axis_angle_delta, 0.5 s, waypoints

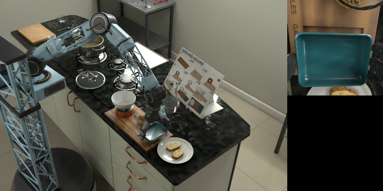R 361 -686 61, 7 9 -99, 99 -11 6, 134, tips 0 -81 176, 30 77 179, 0 77 178, -30 77 178. Base. Camera -680 -1660 1367, 56 57 -60, 71 -70 0

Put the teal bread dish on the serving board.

position: 0.1 1.3 -2.5; rotation: 0.41 -0.83 0.37 1.6; gripper: 12.0; thumb: 0.0 1.4 0.3; index: 0.0 -0.7 0.1; middle: 0.0 -1.0 0.2; ring: 0.0 -0.9 0.1
